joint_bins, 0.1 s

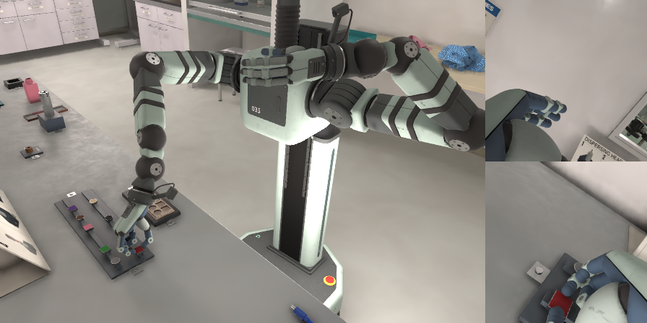R joints 106 7 51 82 32 15 -1, 606 14 16, 3 34 -94, 100 -9 -1, 8, tips 15 24 91, 15 52 92, 6 37 57, -8 34 51. L joints 152 88 83 131 45 -3 32, 420 215 479, 37 -93 -4, -93 -37 -2, 81, tips 13 10 103, 18 -89 104, 3 -89 105, -11 -90 102. Torso joints 619. Base. Camera 926 651 670, -63 -58 -52, -68 73 0

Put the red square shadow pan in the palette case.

133 132 129 134 130 128 129 14 128 128 128 128 128 128 128 128 129 128 129 127 128 128 128 128 128 128 128 255 128 128 128 128 128 128 128 128 128 128 128 128 128 128 128 128
